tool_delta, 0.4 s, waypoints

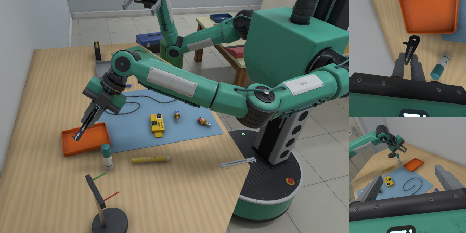R -121 331 1031, -29 24 -93, -96 0 30, 110. L -227 508 563, -56 78 -28, 83 55 -11, 14. Camera 648, 3 65 76, 100 -5 0

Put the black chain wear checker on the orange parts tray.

R500500500500500500500 L541488535499502551486
